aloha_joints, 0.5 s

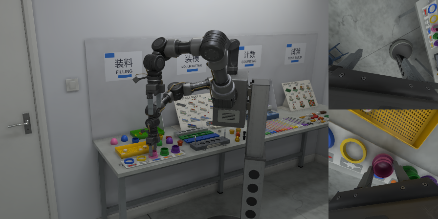R joints 81 -14 -115 56 -66 5 -10, 527 51 839, 0 0 -100, -12 -99 0, 53. L joints 0 138 4 108 -75 46 116, 357 523 1286, 0 0 -100, 0 -100 0, 110. Torso joints 802. Base. Camera -42 1758 1660, 26 -92 -28, -96 -27 0
[-0.007, 2.405, 0.074, 1.880, -1.301, 0.803, 2.031, 1.00, 1.411, -0.246, -2.014, 0.986, -1.144, 0.086, -0.168, 0.48, 0.802, 0.000, 0.000, 0.000]

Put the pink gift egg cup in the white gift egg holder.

[-0.007, 2.405, 0.074, 1.880, -1.302, 0.803, 2.031, 1.00, 1.411, -0.247, -2.015, 0.985, -1.144, 0.087, -0.168, 0.60, 0.802, 0.000, 0.000, 0.000]
